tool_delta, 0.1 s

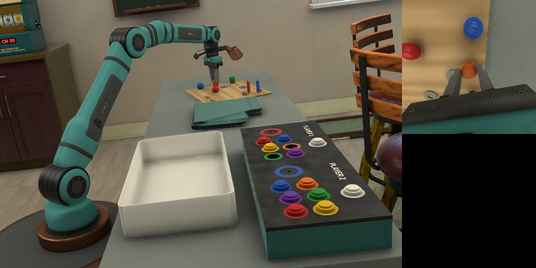R 17 453 2174, 0 100 0, -49 0 87, 34. Base. Camera 1238, -4 32 95, 99 12 0

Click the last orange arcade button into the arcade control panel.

R500500496500500500466 B500500500
